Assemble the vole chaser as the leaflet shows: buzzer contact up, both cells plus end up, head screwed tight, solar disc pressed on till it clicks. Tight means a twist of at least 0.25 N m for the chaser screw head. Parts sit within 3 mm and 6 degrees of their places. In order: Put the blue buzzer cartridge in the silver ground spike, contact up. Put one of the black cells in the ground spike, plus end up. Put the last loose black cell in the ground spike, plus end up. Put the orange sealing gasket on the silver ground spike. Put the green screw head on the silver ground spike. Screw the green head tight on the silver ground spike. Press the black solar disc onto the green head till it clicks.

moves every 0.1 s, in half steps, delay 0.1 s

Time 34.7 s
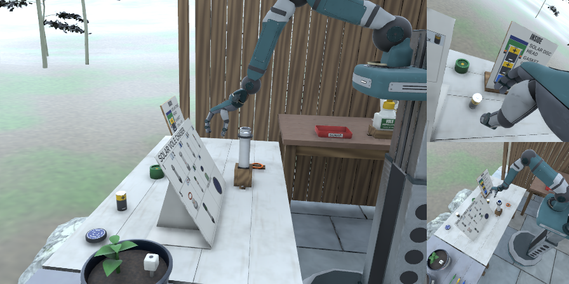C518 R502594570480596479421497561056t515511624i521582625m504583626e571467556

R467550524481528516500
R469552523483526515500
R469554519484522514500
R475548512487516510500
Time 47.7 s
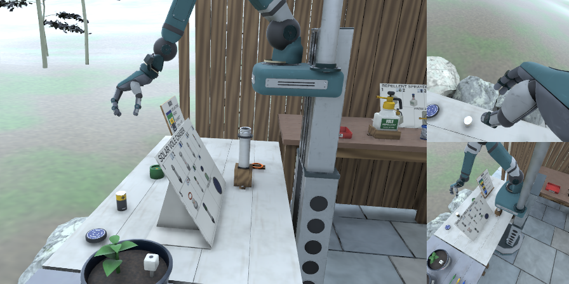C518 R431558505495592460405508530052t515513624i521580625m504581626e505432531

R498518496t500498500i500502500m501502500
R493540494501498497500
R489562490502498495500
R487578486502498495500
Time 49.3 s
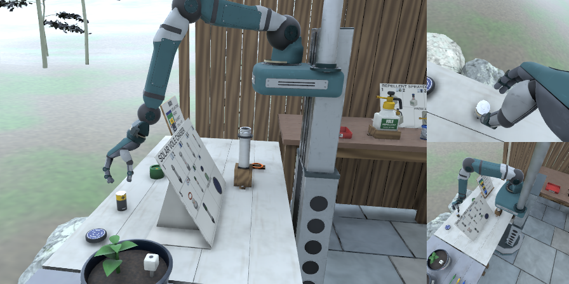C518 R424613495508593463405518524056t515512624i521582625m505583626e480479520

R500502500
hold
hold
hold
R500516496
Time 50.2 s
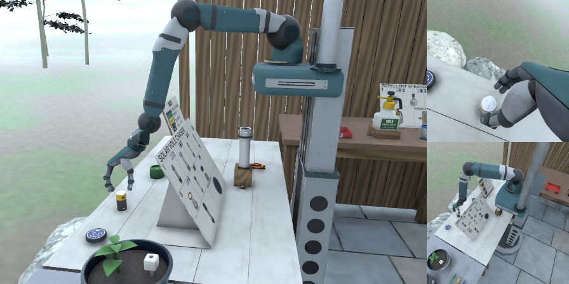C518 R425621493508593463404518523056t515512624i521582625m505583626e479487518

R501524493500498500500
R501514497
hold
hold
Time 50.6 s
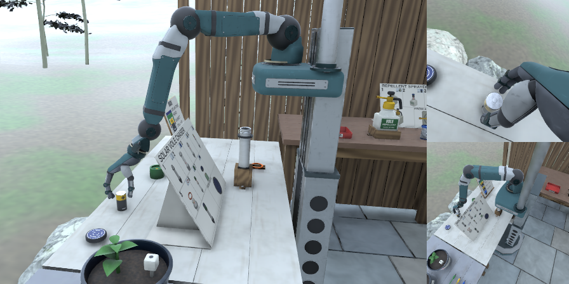C518 R425625492509593463404518522056t515512624i521582625m505583626e479490518

Rt500506500i500494500m500494500
Rt500512500i500488500m500488500
Rt500512500i500488500m500488500
Rt500511500i500488500m500487500
Rt500510500i500488500m500487500
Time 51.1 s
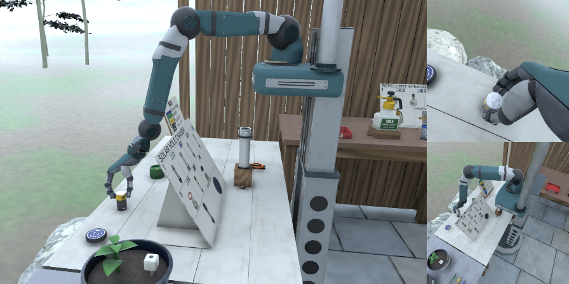C518 R425625492509593463404518522034t515522625i521571625m505571626e479490518

Rt500500499i500500499m500500499
Rt501508497i500498498m500501498
Rt502517495i499495497m500499497
Rt502518495i499491497m500496498
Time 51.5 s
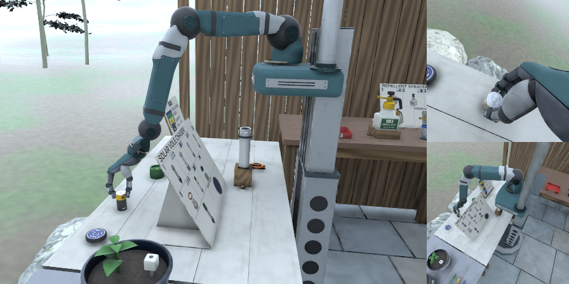C518 R425625492509593463404518522029t515525624i521568625m504569625e479490518

Rt501516496i499488497m500493498
hold
Rm500493498
Rt501516496i500488497
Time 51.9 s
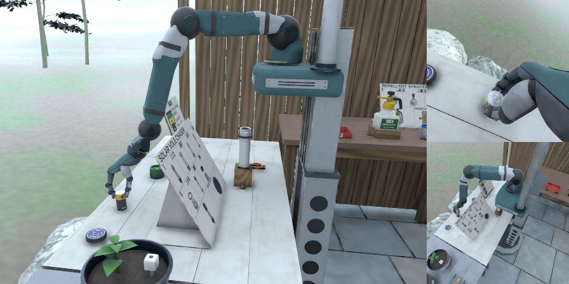C518 R425625492509593463404518522026t515526624i521567625m504568625e479490518

hold
R500492500e500492500
R500476500e500476500
R500458500e500460500
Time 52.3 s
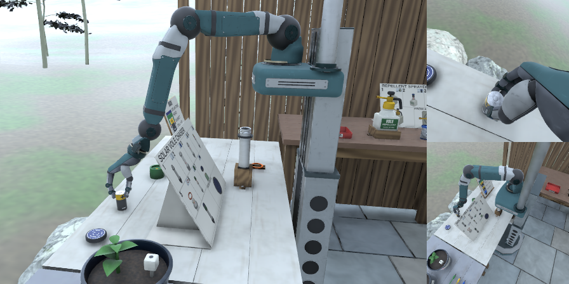C518 R425624492509593463404518522026t515526624i521567625m504568625e479488518

R501448502e500448500
R501444502e500446500
R500450500e500450500
R499454498e500454500
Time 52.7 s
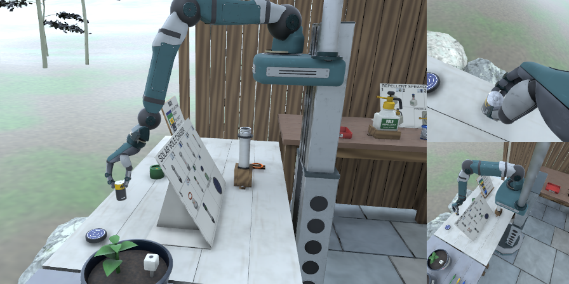C518 R425612492509593463404518522026t515526624i521567625m504568625e479477518

R500452500e500454500
R500456500e500456500
R500468500e498468501
R500486500
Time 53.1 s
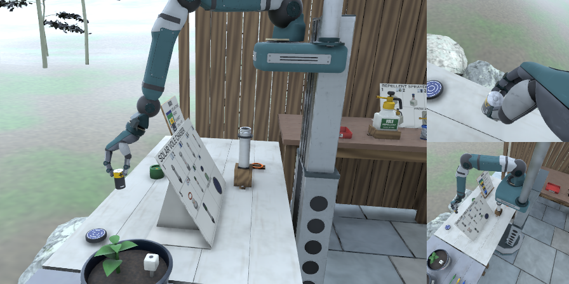C518 R425603492509593463404518522026t515526624i521567625m504568625e479468518

hold
hold
hold
hold
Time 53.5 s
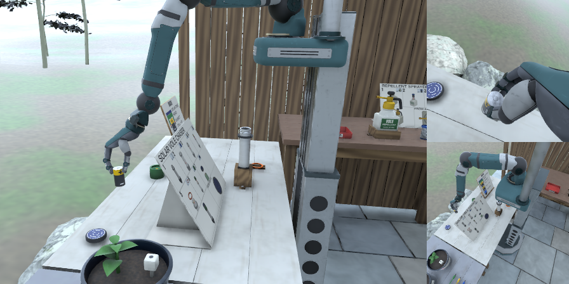C518 R425602492509593463404518522026t515526624i521567625m504568625e479468518

R511490519500504500500
R521482539500506500500
R533474560500510500500
R544468579500514500500
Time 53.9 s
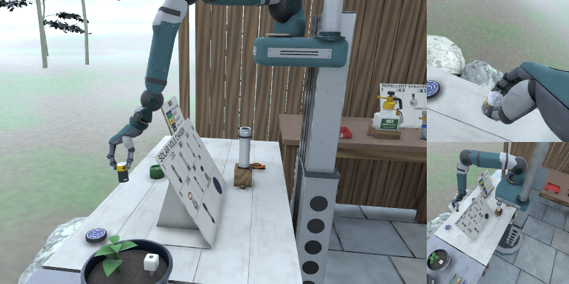C518 R429599499507593463405518526026t515526624i521567625m504568625e479462521

R548464588500516500500
R549464590500516500500
R550464591500518500500
R550464591501520497500
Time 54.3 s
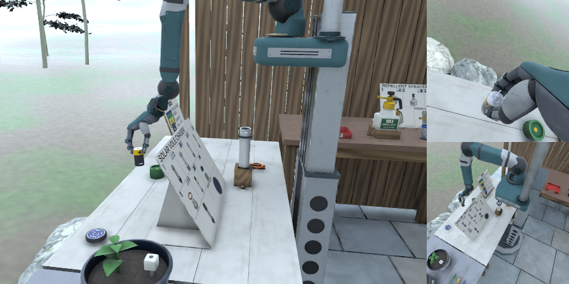C518 R440592518501593462409517538026t515526624i521567625m504567625e479452532

R550464591501520497500
R550464591500522500500
R551464593500522500500
R551464593501524497500
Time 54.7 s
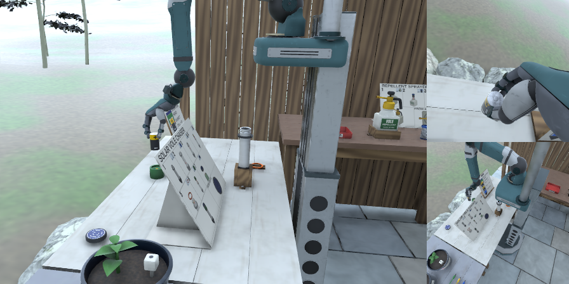C518 R450584538496592462416517552026t515526624i521567625m504567625e481443545

R551464593499526498500
R551464593500526500500
R553466592502526499500
R553466592502528499500
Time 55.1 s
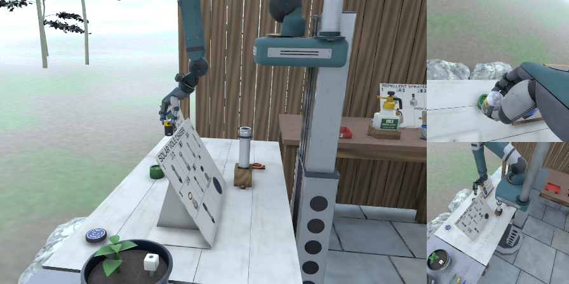C518 R461576557489592464428518567026t515526624i521567625m504567625e486435560

R551466593500530500500
R553466594500530500500
R553464594502530499500
R553464594502532499500
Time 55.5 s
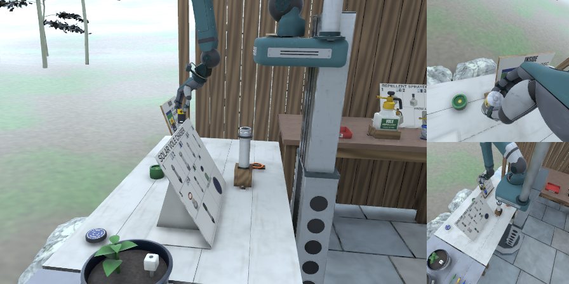C518 R472569576481592467445518581026t515526624i521567625m504567625e495428574

R553466594500532500500
R553466594500532500500
R552468591502530499500
R549470585502528499500
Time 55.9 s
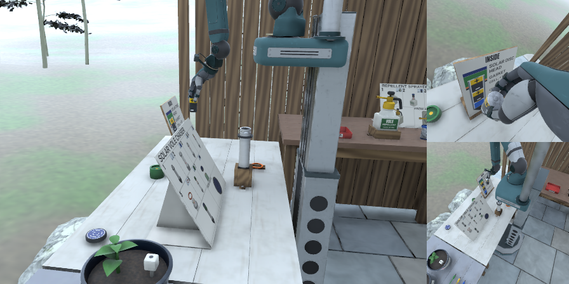C518 R483561595473592473465517592026t515526624i521567625m504567625e508421585

R540476565500522500500
R529484546500514500500
R515492526
R505496511500502500500
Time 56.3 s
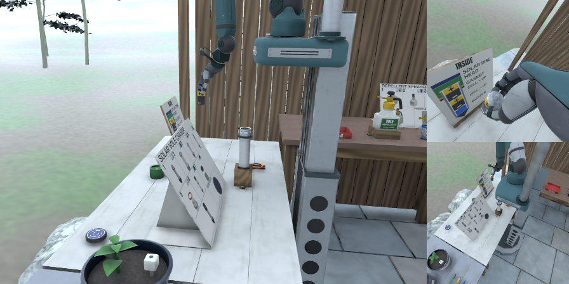C518 R489558605471593476476517596026t515526624i521567625m504567625e516417589

hold
R501500502500500500500
hold
hold
Rt503516496m501495499 B497500503
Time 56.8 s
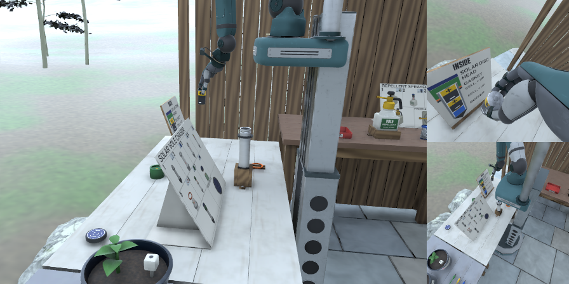C518 R489558606471593476477517596026t515526624i521567625m504567625e516417590

B488500513
B476499527
B463499542
R507496497 B452498552
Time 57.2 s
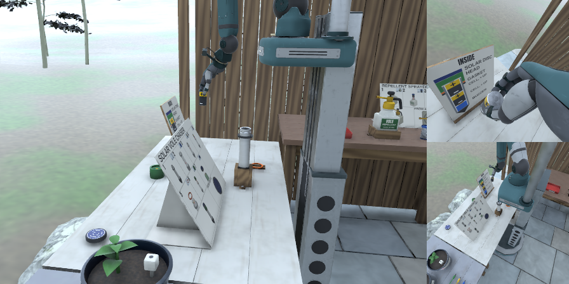C518 R493558598473593474470517594026t516526624i521567625m505567625e522417584

B444497562
R502498499 B439496568
B437496570
B438496567
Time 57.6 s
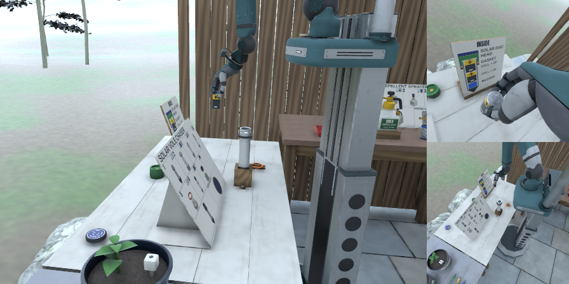C518 R510558579478593469452517586026t516526624i521567625m505567625e540417571

B441496564
B447497557
B456498547
B467499535
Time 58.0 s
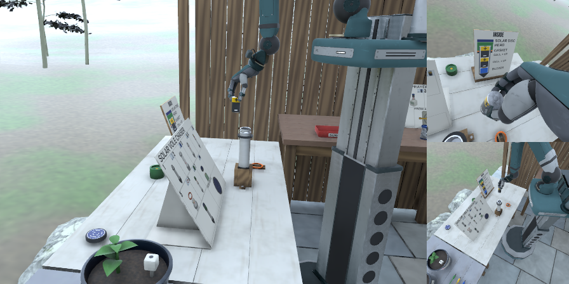C518 R528557566484592466437517576026t516526624i521567625m505567625e558417564

B479499522
R496500500 B492499509
R496500502
hold
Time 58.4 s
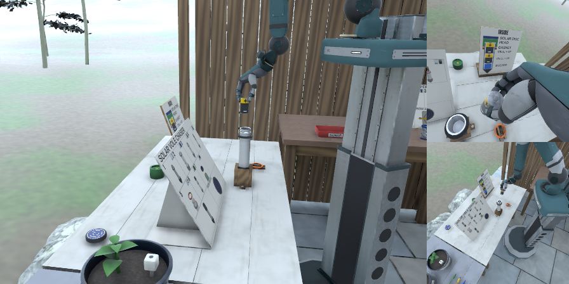C518 R532557564485593465435517574026t516526624i521567625m505567625e563417563

hold
hold
R503500483500494500500 B500500500
R501504460500488500500
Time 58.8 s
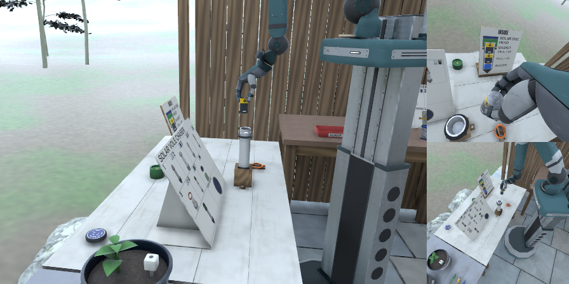C518 R532558563486593465433517573026t516526624i521567625m505567625e563417562

R500508438500482500500
R502510426500478500500
R503512432500480500500
R501516446498486501500
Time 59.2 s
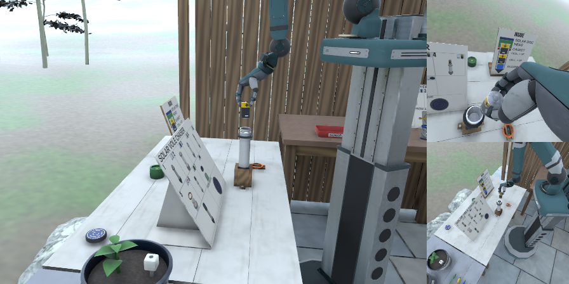C518 R532560550491593464424517562026t516526624i522567625m505567625e559419554

R500520467498492501500
R499518485
R500514496
R502508499
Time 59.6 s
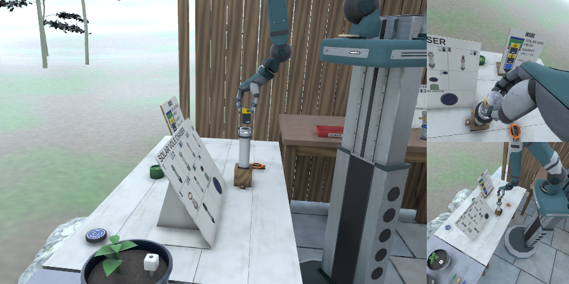C518 R532564545492592463422517560026t516526624i522567625m505567625e555424551

hold
hold
hold
R500500500503496501500
R500502500504492500500
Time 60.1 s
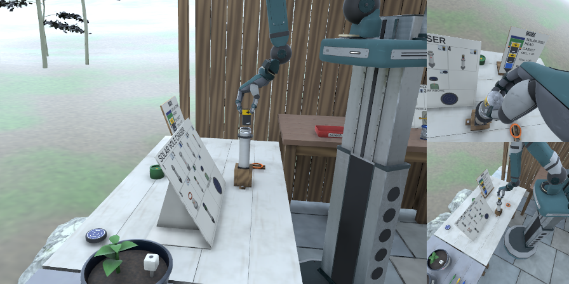C518 R532564545492593463421517559026t516526624i522567625m505567625e554424551

R499502498507490501500
R499502498508488503500
R500504500510486502500
R500506500510486502500
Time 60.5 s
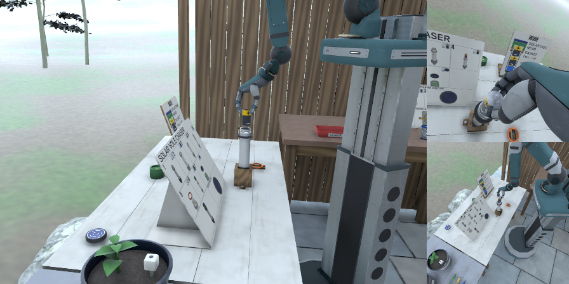C518 R532565545494594467416513553026t516526624i521567625m505567625e554425551

R499508498507490501500
R501510497504492500500t501516495i499488496
R502512499503496501500
R500516500
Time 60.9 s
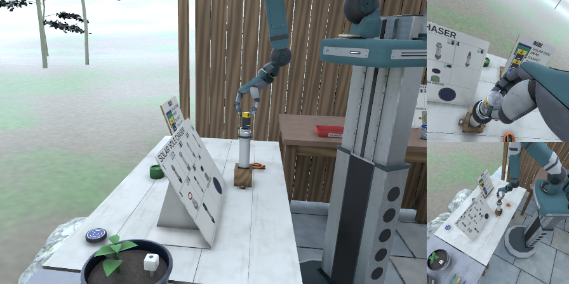C518 R532567545495596472413510547026t515526624i521567625m505567625e552428551

R500524500
R500530500
R500530500
R500526500
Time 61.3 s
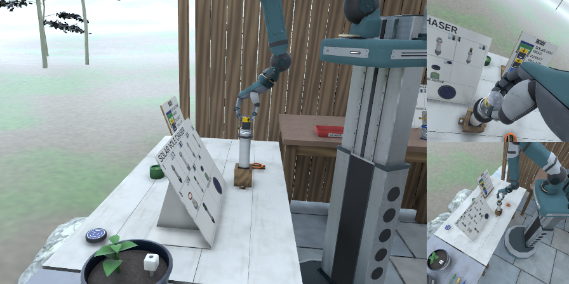C518 R532573545495596472413510547026t515526623i521567625m505567625e548434551

R500516500
hold
hold
hold
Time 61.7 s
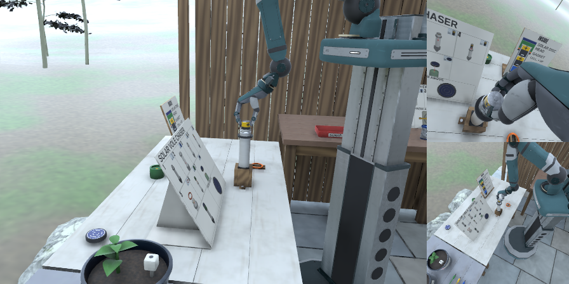C518 R532576545495596472413510547026t515526623i521567625m505567625e547437551

Rt501508498i499494498m500497499
Rt501500500i500499500m500499500
Rt500498500i500502500m500502500
Rt500496500i500504500m500505500
Rt500490500i500511500m500510500
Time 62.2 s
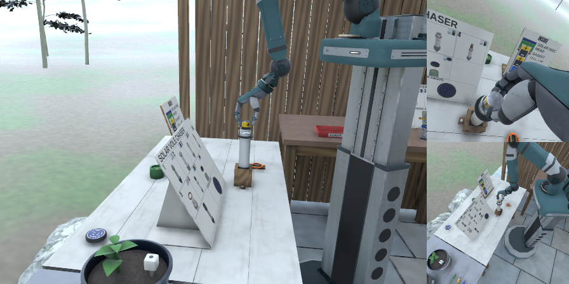C518 R532576545495596472413510548030t515524624i521568625m504569625e547437551

Rt500490501i500511501m500512500
Rm500508500
hold
Rt500499500
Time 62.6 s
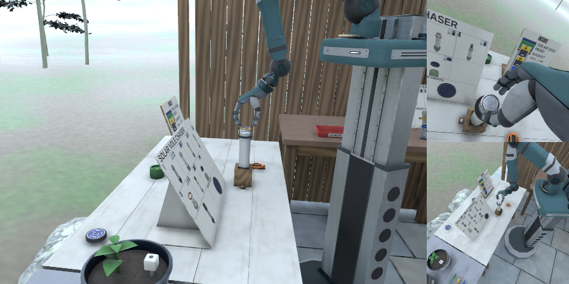C518 R532576545495596472413510548051t515514624i521579626m504580625e547437551

hold
hold
hold
R502490504i500501500
R504474509500502500500
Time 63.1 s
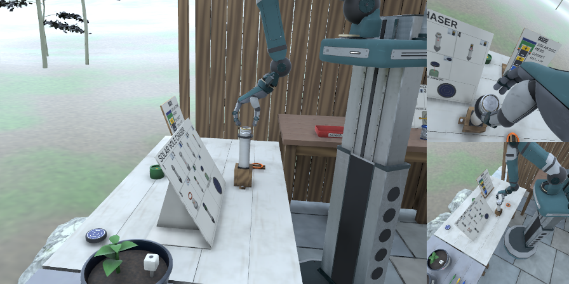C518 R532576545495596472413510548051t515514624i521580626m504580625e548436551

R512480525499510498500
R522508551496522497500
R526536569496530495500
R523556577496532495500
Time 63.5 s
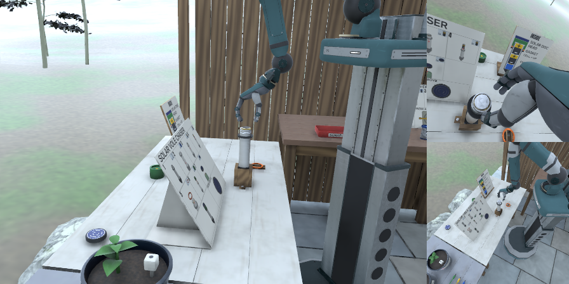C518 R536575553493595471419512557052t515514624i521580626m504580625e549437560

R523568576497530499500t500489500i500511500m500511500
R520574570496530502500
R522576565497530504500
R527578562499530507500t500496500
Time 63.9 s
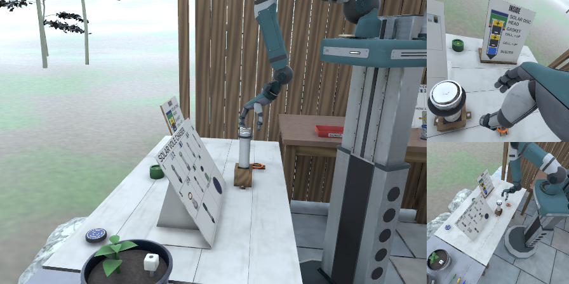C518 R540589567487594469434515573070t515505625i521590626m504590625e547454575

R535578559501530511500
R541576554502530514500
R547574548504528518500
R551572542507528519500
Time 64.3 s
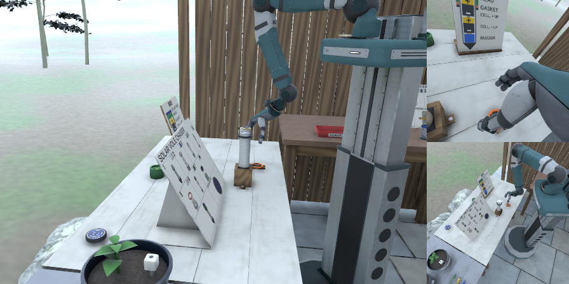C518 R546606579472592473450510586074t515502625i521591626m504591625e551477588

R548566535507526519500
R539560526505520515500
R526550517505514511500
R510536506503506505500
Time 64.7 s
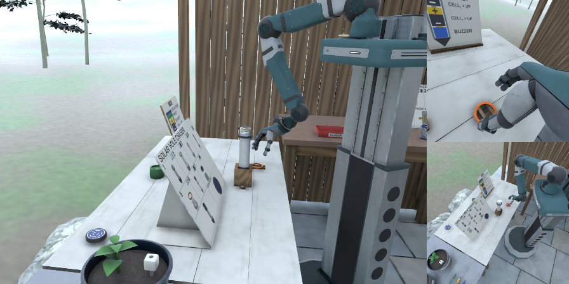C518 R555620586457589483465501593074t515502625i521591626m504591625e559497593

R499522503
R496512502
R498506501
hold
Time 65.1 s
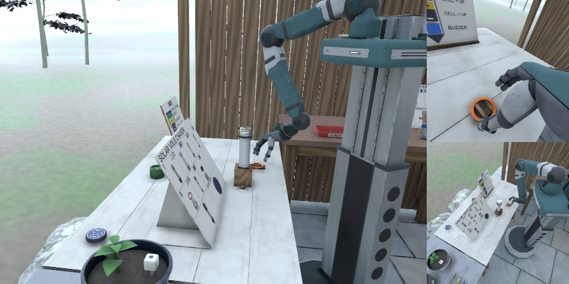C518 R555624586456588484466500594074t515502625i521591626m504591625e560500593

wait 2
Ri499501500m500499500
Rt500497500i498505500m500488498
Rt500491500i496510500m500465482
Rt500488499i495511499m501458463
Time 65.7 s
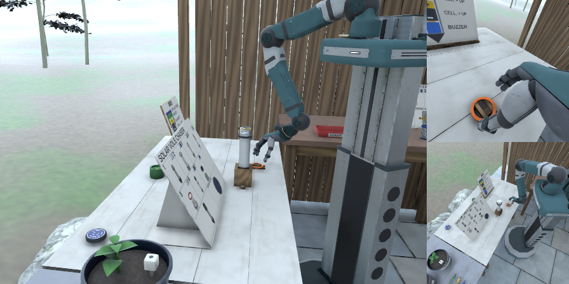C518 R555624586456588484466500594074t515501625i520595626m504584624e560500593

Rt501489498i496509498m502467454
hold
Rt500497499
Rm500499495
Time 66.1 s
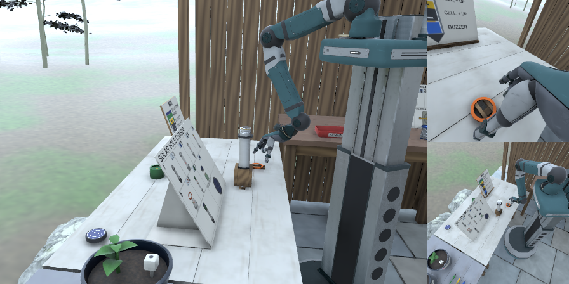C518 R555624586456588484466500594071t515489623i516605624m506544577e560500593

hold
hold
hold
R496514497500498500500t500510501i499488501
R491528495500496500500
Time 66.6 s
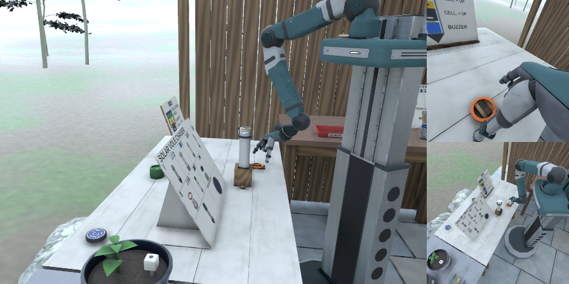C518 R554625586456588484465500594068t515490623i515602625m506543574e560501592

R487534495500496500500t500509501i500493501
R488534494500496500500t500507501i500496500
R492528497t500506501i500496501m500500499
R495520498500498500500t500504500i500497500m501500500
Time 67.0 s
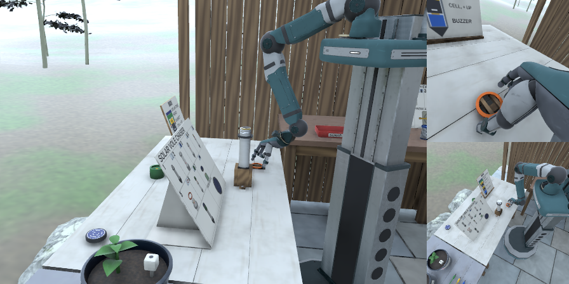C518 R552633585456588483463500593052t515501625i515592626m506543574e560507589

R497510499t500503500i500499500m500500499
R499504498t500500499m500500501
Rt500503500i500498500m500500499
Rt500504500i500497500m500500501
Rt500513500i500490499
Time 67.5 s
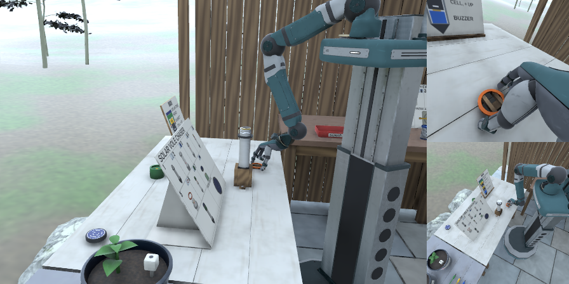C518 R551634585456588482462500593048t515504624i515590626m506543574e560508589

Ri500490500
Rt500511500i500489500
Rt500505500i500493500
Rt500501500i500497500m500500498
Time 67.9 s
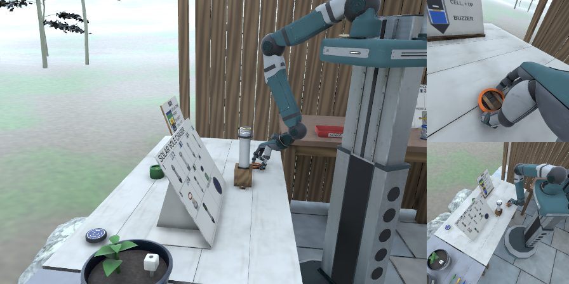C518 R551634585456588482462500593033t515514624i515581626m506543575e560508589

Ri501497500m500500497
Rm500500497
Rt501504500i501496500m500500497
Rm500500497
hold
R498488501
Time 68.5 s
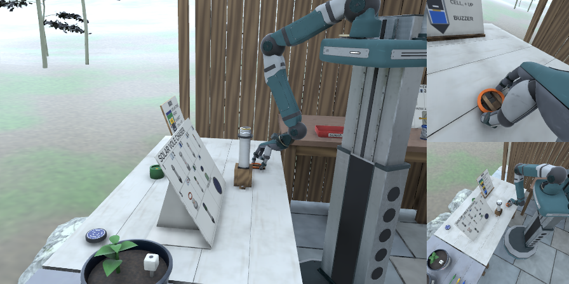C518 R551634585456588482462500593034t515513625i515580626m506543570e560508589

R497468499500498500500
R489446492499494498500
R476426482498490496500
R464412475497486495500
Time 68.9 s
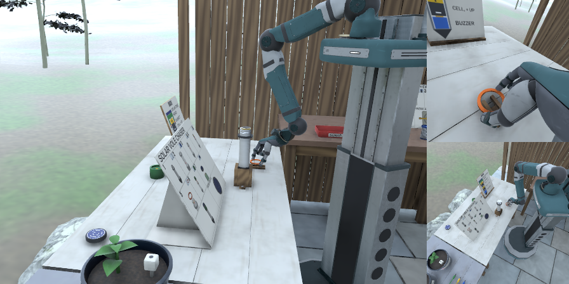C518 R550625584458589481460501592034t516513625i515580626m506543569e556497589

R459408469497484493500
R457406465495484494500
R460406462496484495500
R463404460498484496500
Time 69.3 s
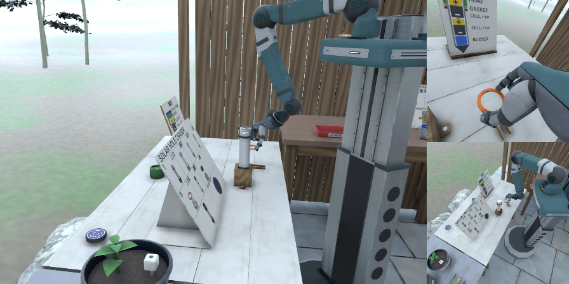C518 R542605577465590474450505586033t516513625i515580626m506543569e548473582

R467404458499484498500
R472404456500484500500
R478408449498484501500
R483416435500482504500
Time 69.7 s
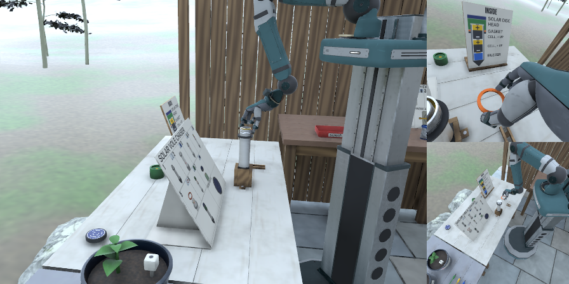C518 R536584569469590470440506580033t516513625i515580626m506543569e547450572

R487432422502476508500
R489454417502474508500
R491480420500476509500
R495502438499482507500
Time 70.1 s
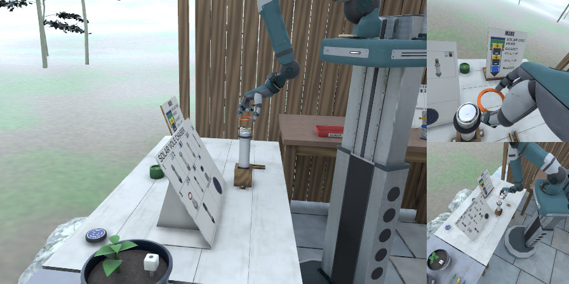C518 R533571553470589466427502568033t516513625i515580626m506543569e546442557

R497514461499488503500
R498516481
R501514493
R501508497
